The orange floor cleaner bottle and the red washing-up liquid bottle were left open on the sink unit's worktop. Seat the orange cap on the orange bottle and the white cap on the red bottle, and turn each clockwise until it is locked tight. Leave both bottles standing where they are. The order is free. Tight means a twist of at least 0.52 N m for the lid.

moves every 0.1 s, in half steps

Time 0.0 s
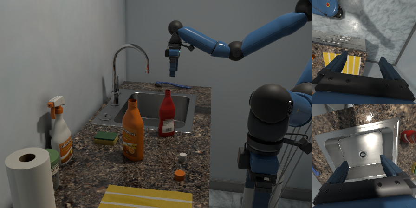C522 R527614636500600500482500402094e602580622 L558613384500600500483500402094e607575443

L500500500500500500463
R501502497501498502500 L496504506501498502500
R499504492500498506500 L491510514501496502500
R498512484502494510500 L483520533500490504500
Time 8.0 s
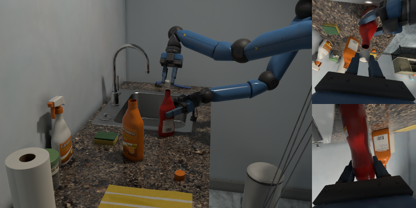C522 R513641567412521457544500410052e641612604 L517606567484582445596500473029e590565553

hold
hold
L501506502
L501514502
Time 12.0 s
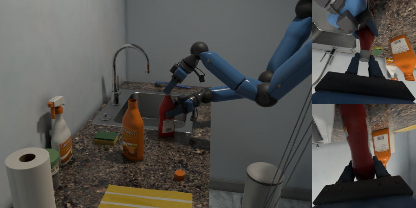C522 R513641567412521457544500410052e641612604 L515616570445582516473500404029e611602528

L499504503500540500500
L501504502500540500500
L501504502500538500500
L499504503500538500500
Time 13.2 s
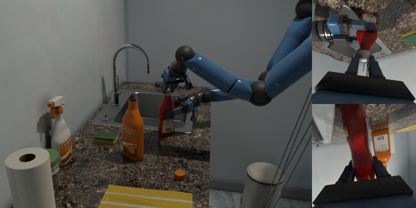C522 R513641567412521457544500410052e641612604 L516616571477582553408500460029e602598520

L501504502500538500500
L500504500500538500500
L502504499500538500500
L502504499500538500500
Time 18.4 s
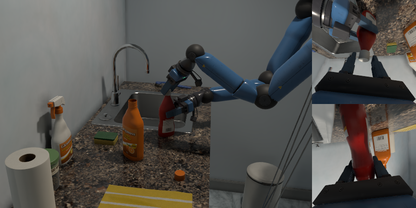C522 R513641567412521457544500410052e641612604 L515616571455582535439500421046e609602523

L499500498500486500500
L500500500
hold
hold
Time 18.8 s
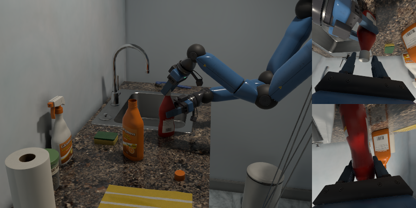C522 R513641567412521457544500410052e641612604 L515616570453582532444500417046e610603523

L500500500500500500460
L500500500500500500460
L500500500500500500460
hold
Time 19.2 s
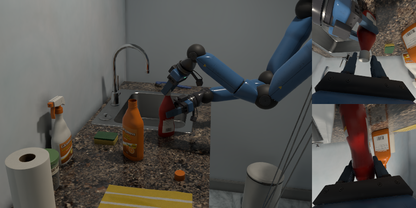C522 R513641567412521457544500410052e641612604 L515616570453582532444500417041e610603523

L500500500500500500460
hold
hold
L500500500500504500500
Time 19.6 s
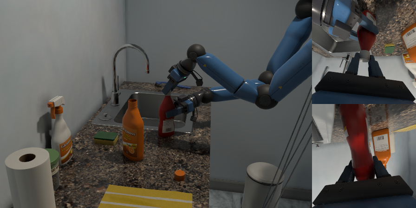C522 R513641567412521457544500410052e641612604 L515616570453582532444500417029e610603523

L500500500500510500500
L500500500500520500500
L501500502500528500500
L501500502500534500500
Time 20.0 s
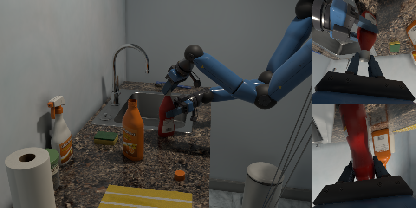C522 R513641567412521457544500410052e641612604 L516616571458582539433500426029e608602522

L501500502500538500500
L503500501500538500500
L503500501500536500500
L501500502498536501500
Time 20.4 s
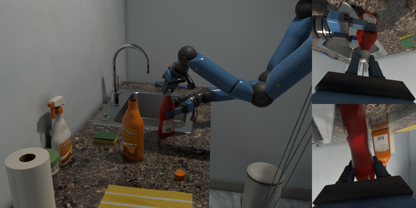C522 R513641567412521457544500410052e641612604 L516616571472582550413500451029e604599520

L501500502500538500500
L502500499500538500500
L502500499500536500500
L502500499500536500500
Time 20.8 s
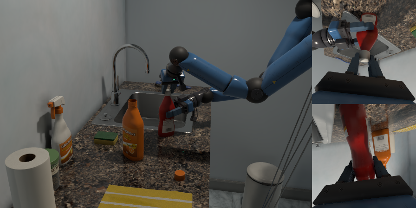C522 R513641567412521457544500410052e641612604 L517616571488582556402500478029e598595519

L503500501500536500500
L503500501500536500500
L502500499500538500500
L502500499500538500500
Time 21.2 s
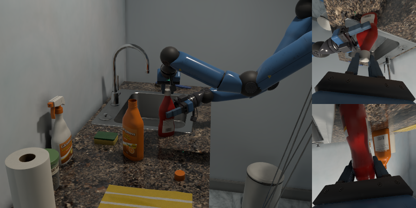C522 R513641567412521457544500410052e641612604 L517616571504582557400500506029e591589519

L502500499500538500500
L502500499500540500500
L502500499500540500500
L502500499500538500500
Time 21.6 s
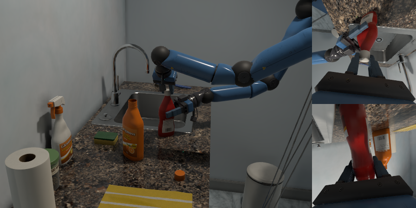C522 R512641567411521459542500409052e641612604 L517616571519582554405500532029e584580521

L502500499500536500500
L502500499500530500500
L502500499500520500500
L502500499498512501500
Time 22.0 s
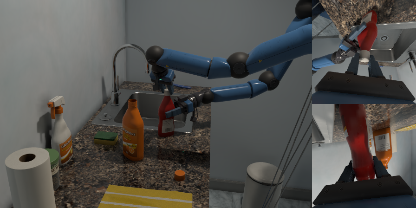C522 R512641567411521459542500409052e642612604 L518616571527582551411500546029e579572522

hold
L501500497501506502500
hold
L501500497500506500500
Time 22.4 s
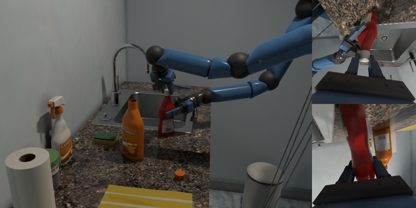C522 R512641567411521459542500409052e642612604 L518616571527582551411500546029e580572522

hold
hold
R504500499500494500540 L500500500500506500537
R504500499500496500540
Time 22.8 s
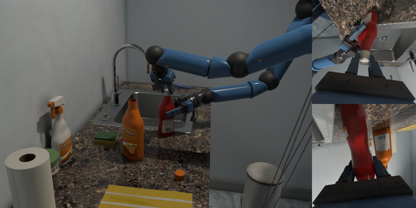C522 R512641567411520459542500409052e641612604 L518616571527582551412500547029e579572522

R504500499500494500540
R504500499500494500540
R500496500500496500529
hold
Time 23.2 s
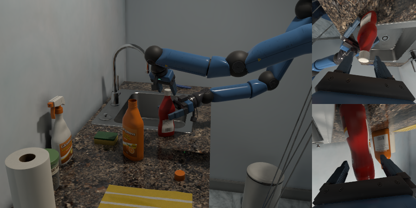C522 R513641567412521457544500410094e642612604 L517617571528582550413500549066e579571522

hold
hold
L502498499
R508498503 L498494494500494500500
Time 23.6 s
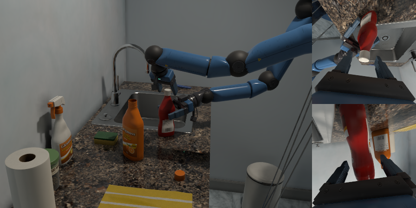C522 R513641567412521457544500410094e641612604 L518616571528582550412500548066e579570523

R514496508 L494490490500490500500
R518484508 L491482478502482499500
R517466506499500503500 L491474467504472499500
R507446497498500505500 L495470455504468499500
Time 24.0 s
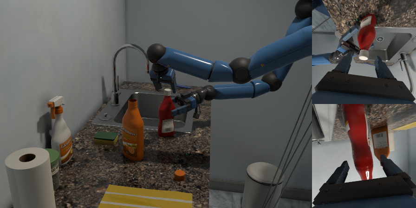C522 R516637569412520457544500410094e646614605 L516613567521581555407500536066e581576519

R490428487498498505500 L498466447506466498500
R476418477498498505500 L502464445506464500500
R466414473496498506500 L504466445504464499500
R464418469497498508500 L504468445504466499500
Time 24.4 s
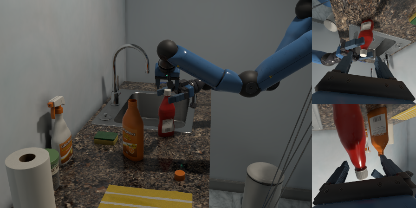C522 R512620565412515455545500411094e642612604 L516605554505579561400500509066e587586511

R468426467497500508500 L505468447506466500500
R474436467497500508500 L506470448506464500500
R479444469497498508500 L506470448504464500500
R483454468498498505500 L504470449504464500500
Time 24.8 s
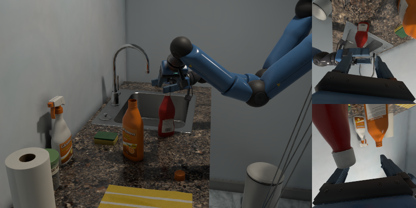C522 R505606558412509454546500411094e635609601 L517598543488577563402500482066e593593504

R486458469498500505500 L502472450504466500500
R486458471496500506500 L503474452504466500500
R488456468496500506500 L503474452505464502500
R489452468 L504476449503464503500
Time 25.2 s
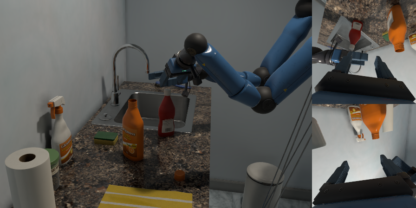C522 R502595550411504454546500411094e630606598 L517591530468574559412500452066e598597500

R489446468499500503500 L506478448503466501500
R487440466498498505500 L507478448503466501500
R485434467 L509480447503464503500
R485430467499500503500 L509480445503464503500
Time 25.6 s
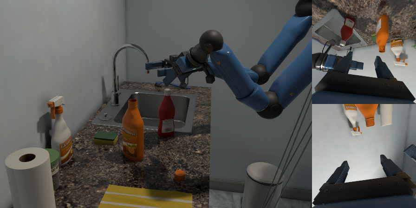C522 R499583543412502453547500412094e625602594 L519587520453572551426500433066e603601497

R485426467497500503500 L508480443503464503500
R485428467497500503500 L510478442503464503500
R486428469499500503500 L510478442501464504500
R485428472499500503500 L510478442501464504500
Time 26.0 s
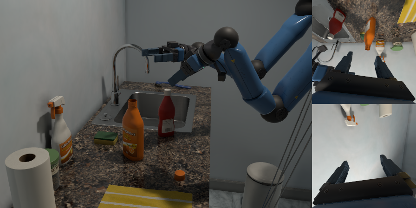C522 R495565535412499453547500412094e618595589 L521582505438570536450500413066e607603494

R485430474498500505500 L510476442501466504500
R485430474 L509476441501466504500
R485432474499498503500 L507476441501464504500
R489438477497498503500 L509476445501466504500
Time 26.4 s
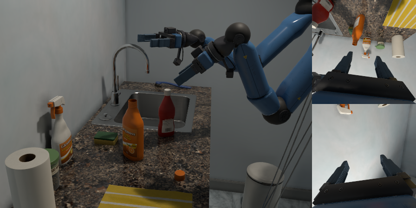C522 R491550529412495452548500412094e611587584 L522577492428567519475500403066e608604492

R490446480498500505500 L508478450500470504500
R492460486 L505484464499478503500
R496474491 L503490480501488502500
R499488496 L503496490500494500500
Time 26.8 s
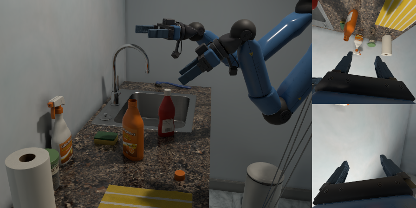C522 R490543526412493453547500412094e608582582 L523574485425566509489501401066e608603491

L501498497
hold
hold
hold
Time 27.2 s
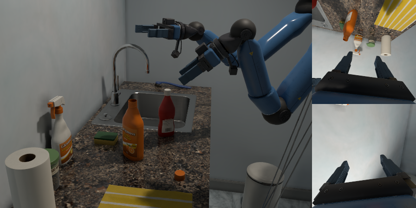C522 R490543527412493453547500412094e608582582 L523574485425566508490500401066e608603491

R502504499 L501504502
R502510499e500512500 L500510500e503512501
R500518500e500520500 L502518499e500522500
R500526500e500528500 L500526500e500530500
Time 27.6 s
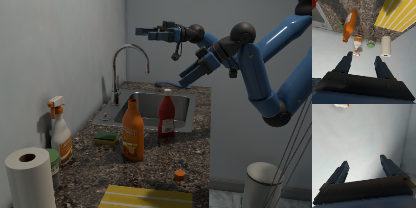C522 R490546526412493453547500412094e608584582 L524577485425566508490500401066e608606491

R500532500e500534500 L500532500e500534500
R500538500e500540500 L500540500e503540501
R500544500e503542501 L500546500e505544502
R500548500e503544501 L500548500e510546503
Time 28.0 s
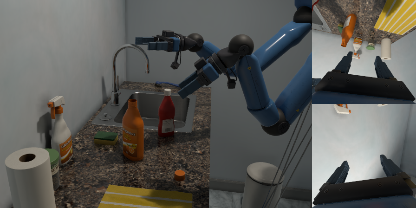C522 R490555526412493453547500412094e608592582 L523587485425566508490500401066e609614491

R502544499e503542501 L503542501e505542502
R502538499e500540500 L503538501e502540499
R500536500e500540500 L500536500e500540500
R501538502e500540500 L500538500e500540500
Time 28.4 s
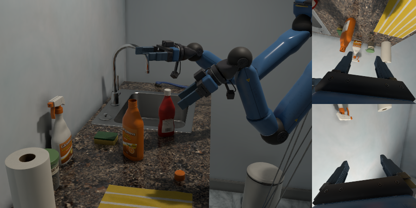C522 R490563526412493453547500412094e608601582 L524595485425566508490500401066e609623491

R501540502e500540500 L500540500e502540499
R500538500e500540500 L500538500e500540500
R500540500e500540500 L500538500e500540500
R502538499e500540500 L500538500e500540500
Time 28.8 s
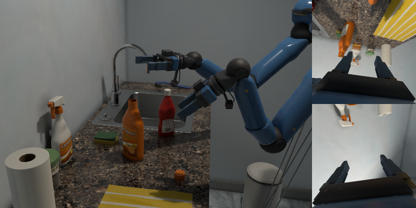C522 R490574526412493453547500412094e608610582 L523605485425566508490500401066e609632491

R502538499e500540500 L500538500e500540500
R500540500e500540500 L502540499e502542499
R500540500e500540500 L502538499e502542499
R500538500e500540500 L500538500e500540500
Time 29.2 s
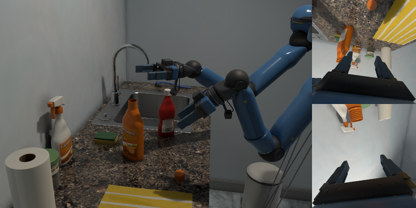C522 R490582526412493453547500412094e608619582 L523613485425566508490500401066e609641491

R500536500e500540500 L501536502e498540501
R501540502e500542500 L501540502e500542500
R503538501e500542500 L500538500e500542500
R502540499e500542500 L500540500e502542499
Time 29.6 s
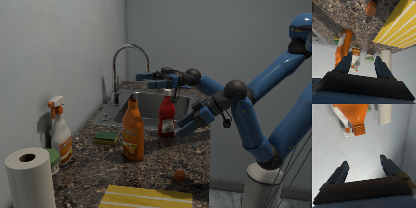C522 R490591527412493453547500412094e608628582 L523622485425566508490500401066e609650491

R500538500e500540500 L500540500e500542500
R500540500e500540500 L502540499e502542499
R500540500e500540500 L502540499e503542501
R500542500e500540500 L500540500e503542501
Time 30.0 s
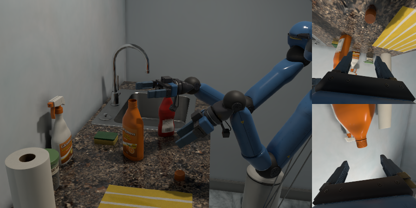C522 R490600526412493453547500412094e608637582 L523631485425566508490500401066e609659491

R502540499e500540500 L500540500e500540500
R502538499e500540500 L500538500e500540500
R500536500e500540500 L500536500e500540500
R500536500e500540500 L500536500e500540500
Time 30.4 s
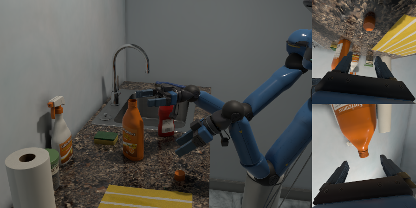C522 R490609526412493453547500412094e608646582 L523640485425566508490500401066e609668491

R501538502e500540500 L501538502e500540500
R501538502e500540500 L501538502e500540500
R500540500e500540500 L502540499e502542499
R500538500e500540500 L502538499e500540500
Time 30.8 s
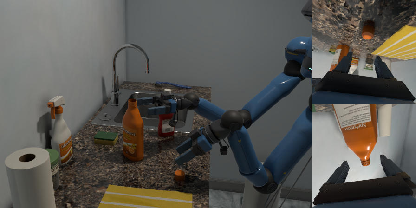C522 R490618526412493453547500412094e608655582 L524649485425566508490500401066e609676491

R502532499e497538499 L500532500e496538500
R502522499e497532499 L500522500e490530497
R500516500e497522499 L500516500e496522500
L500508500
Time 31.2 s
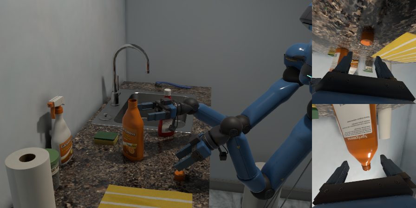C522 R490623526412493453547500412094e608661582 L523654485425566508490500401066e608683491

hold
hold
hold
hold
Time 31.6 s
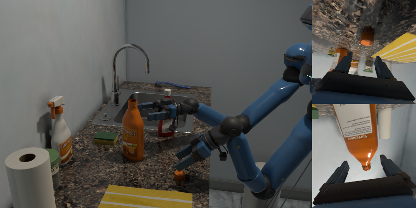C522 R490623526412493453547500412094e608661582 L523654485425566508490500401066e608683491

R493502494 L502506499
R483502489498500501500 L502512499
R472500483 L502522499
R461502477 L502532499
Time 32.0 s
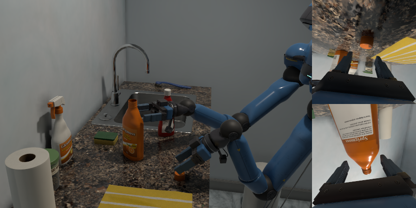C522 R485623524412493453547500412094e606658580 L524657485425566508490500401066e610684491

R458500476 L502534499501500502500
R464500480 L502532499
R470500484 L502528499
R473500487 L501524502
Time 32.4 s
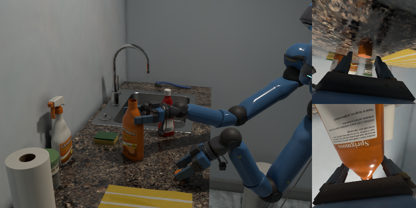C522 R477623519412493453547500412094e600648577 L524664485425565508490500401066e616688493

R479500491 L501518502
R486500492 L500512500
L500506500
L502502499
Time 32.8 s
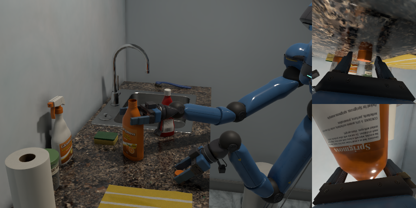C522 R474623518412493453547500412094e598642576 L524667485425565508490500401066e618689493

hold
hold
R500498500500500500460 L500500500500500500460
R500498500500500500460 L500500500500500500460
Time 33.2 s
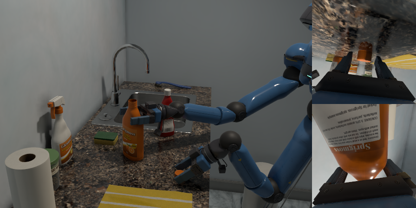C522 R474623518412493453547500412093e598642576 L524667485425565508490500401065e618689493

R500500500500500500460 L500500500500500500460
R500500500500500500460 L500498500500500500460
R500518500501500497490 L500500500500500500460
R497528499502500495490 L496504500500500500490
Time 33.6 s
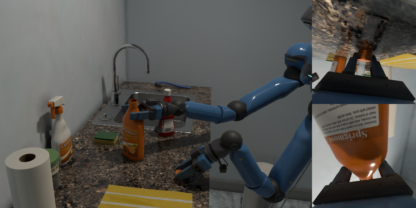C522 R475619518412491453547500412072e598641576 L524666485424565508490500401038e618689493

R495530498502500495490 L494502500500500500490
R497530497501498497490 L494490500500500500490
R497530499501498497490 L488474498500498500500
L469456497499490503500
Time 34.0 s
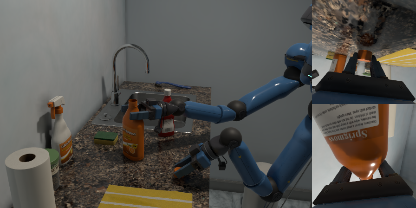C522 R475619518412491453547499412072e598641576 L523663485424565508490500400038e616688493

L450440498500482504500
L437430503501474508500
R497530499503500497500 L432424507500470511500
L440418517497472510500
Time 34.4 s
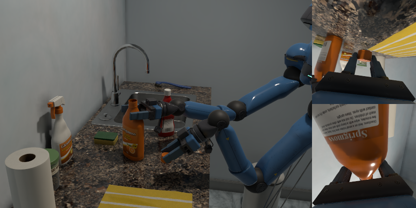C522 R475619518412491453547499412072e598641576 L511648485420560494508500400039e602679495

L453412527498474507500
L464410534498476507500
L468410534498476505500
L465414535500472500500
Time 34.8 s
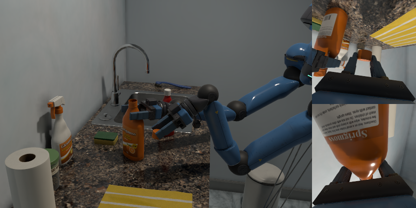C522 R475619518412491453547499412072e598641576 L502625493421556475530500405039e587666505

L458420536501470497500
L454428535502468495500
L452438536503466492500
L453444538503466492500
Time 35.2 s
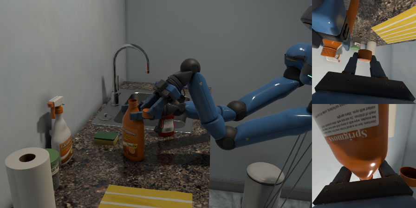C522 R475619518412491453547499412072e598641576 L493610501432560458553500415038e575645517

L457450543504466494500
L457458549505466496500
L457468554503468497500
L458480553503472497500
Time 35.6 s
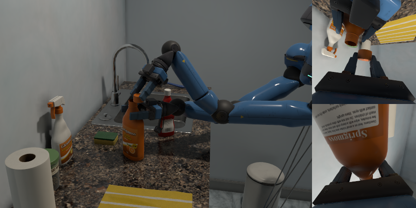C522 R475619518412491453547499412072e598641576 L485600513448564444573500432038e570621528

L461494550503478497500
L471504535504486499500
L482508520502494499500
L488508509502498499500
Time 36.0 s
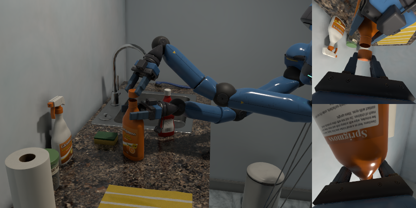C522 R475619518412491453547499412072e598641576 L481600519454565440579500439038e571605533

hold
hold
hold
hold
